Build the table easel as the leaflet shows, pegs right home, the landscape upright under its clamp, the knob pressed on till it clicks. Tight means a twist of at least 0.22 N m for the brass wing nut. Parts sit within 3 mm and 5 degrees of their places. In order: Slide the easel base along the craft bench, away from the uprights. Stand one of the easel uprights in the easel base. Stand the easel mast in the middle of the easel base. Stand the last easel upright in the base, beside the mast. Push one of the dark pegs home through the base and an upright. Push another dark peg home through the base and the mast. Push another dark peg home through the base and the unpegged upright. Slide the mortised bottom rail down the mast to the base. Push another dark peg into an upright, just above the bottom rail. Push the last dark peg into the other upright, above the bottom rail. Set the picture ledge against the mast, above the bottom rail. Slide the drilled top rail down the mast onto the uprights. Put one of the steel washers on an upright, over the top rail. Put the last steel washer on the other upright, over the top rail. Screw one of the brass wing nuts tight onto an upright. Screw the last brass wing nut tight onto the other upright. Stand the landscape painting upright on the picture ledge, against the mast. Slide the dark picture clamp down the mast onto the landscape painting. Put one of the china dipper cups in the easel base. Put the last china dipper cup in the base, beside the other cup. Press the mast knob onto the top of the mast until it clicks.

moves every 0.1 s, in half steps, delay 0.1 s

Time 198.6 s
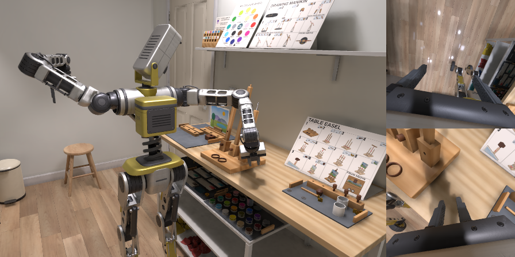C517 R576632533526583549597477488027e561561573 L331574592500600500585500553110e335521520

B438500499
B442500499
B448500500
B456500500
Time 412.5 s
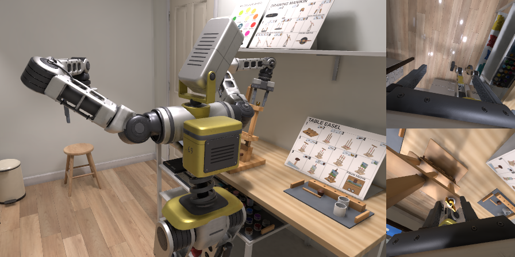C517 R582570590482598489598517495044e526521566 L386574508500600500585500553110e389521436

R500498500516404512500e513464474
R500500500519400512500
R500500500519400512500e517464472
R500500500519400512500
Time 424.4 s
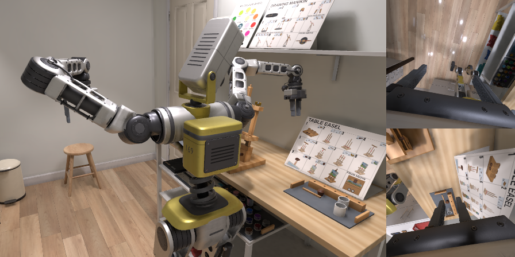C517 R628579568511597479586501551027e551523570 L386574508500600500585500553110e389521436

R512508505500500497500e507508504
Re499502501
hold
hold
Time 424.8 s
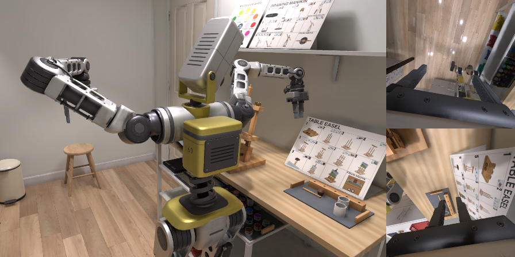C517 R630580568512597479586500551027e552524571 L386574508500600500585500553110e389521436

hold
B501500500
B505500500
B512500500
B518500500
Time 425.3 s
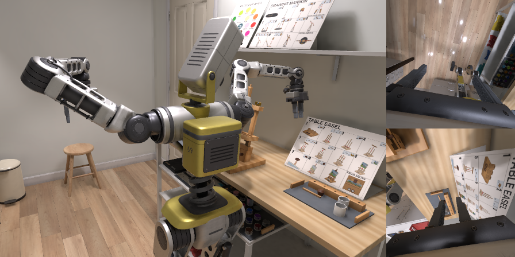C517 R629580570512597479586500551027e550524573 L385574510500600500585500553110e388521438

B524500501
B530500501
B535500501
B540500501
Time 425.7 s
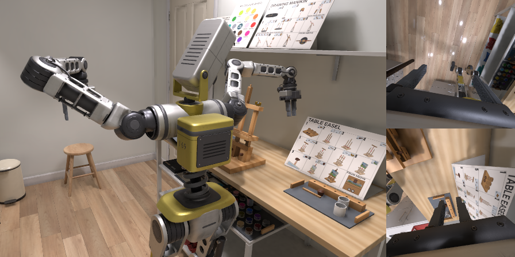C517 R622580581512597479586500551027e543524584 L378574520500600500585500553110e382521448

B545500501
B550500501
B554500501
B558500501
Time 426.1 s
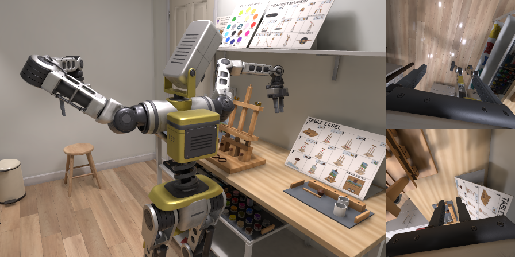C517 R610580600512597479586500551027e532524602 L367574538500600500585500553110e370521466

B561500501
B564500501
B567500501
B569500502
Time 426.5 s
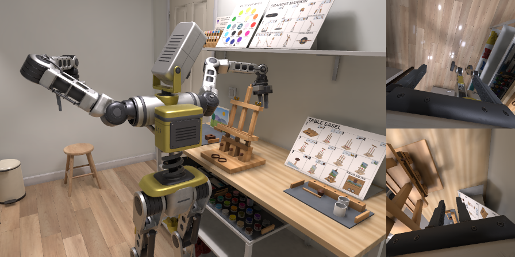C517 R595580624512597479586500551027e516524626 L352574562500600500585500553110e355521490

B571500502
B572500502
B572500501
B572500501
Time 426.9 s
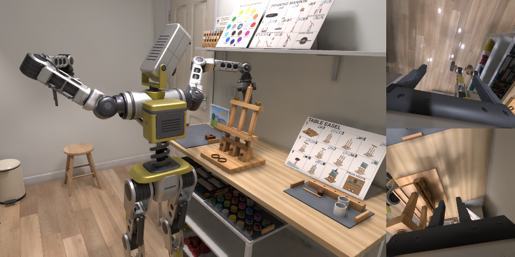C517 R577580652512597479586500552027e499524653 L334574588500600500584500554110e339521516

B572500501
B571501502
B569501502
B567500501
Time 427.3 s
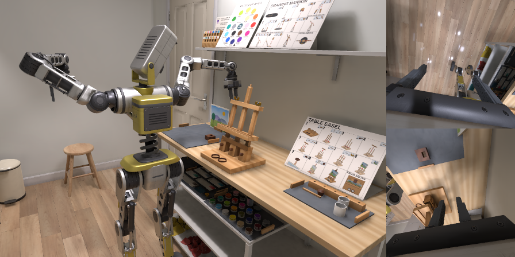C517 R559580679513597479585500552027e481524680 L317574614500600500584500554110e322521542

B565500501
B562500501
R500500500 B559500501
B555500501
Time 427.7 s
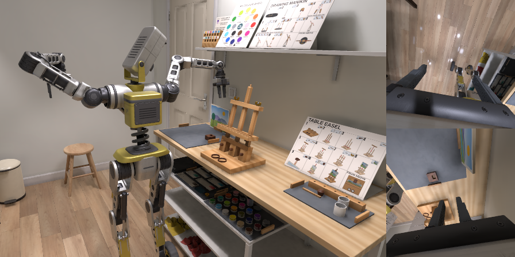C517 R544580703513597479585500552027e466524703 L302574637500600500584500554110e307521565

B551500502
B546500501
B541500501
B536500501
